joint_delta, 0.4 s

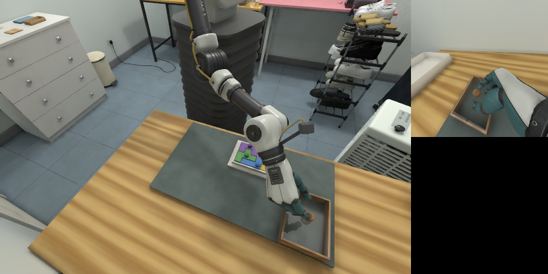R joints 28 13 58 -6 -32 82, 664 -386 86, 64 34 -69, 47 -88 0, 19, tips 15 23 125, 15 71 126, 6 44 74, -10 40 66, -22 39 59. Torso joints 419. Base. Camera 632 -685 569, -49 43 -76, 69 73 -4

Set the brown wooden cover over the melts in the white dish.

R541484406359538658499t500500500i500500500m500499500r500500500l500500500 B500500500
